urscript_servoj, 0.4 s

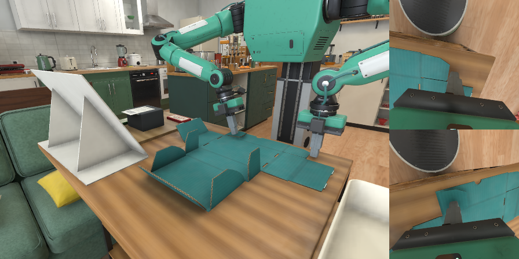R joints 71 25 -111 116 -120 53 -90, 377 16 19, -4 34 -94, -14 93 34, 0. L joints 77 64 -124 131 52 -62 87, 335 293 18, 1 0 -100, -15 99 0, 0. Torso joints 704. Base. Camera 957 505 303, -58 -74 -35, -78 62 -2
servoj([1.2374, 0.4407, -1.9424, 2.0165, -2.1009, 0.9214, -1.5639]) # right
rq_move(255) # right
servoj([1.3462, 1.1206, -2.1563, 2.2896, 0.9080, -1.0863, 1.5188]) # left
rq_move(255) # left
set_torso([0.704])
set_base([0.000, 0.000, 0.0000])

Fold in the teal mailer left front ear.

servoj([1.2283, 0.4362, -1.9487, 2.0020, -2.1058, 0.9172, -1.5668]) # right
servoj([1.2946, 1.0838, -2.1116, 2.2687, 0.9005, -1.1024, 1.5462]) # left
rq_move(254) # left
set_torso([0.703])
set_base([0.000, 0.000, 0.0011])
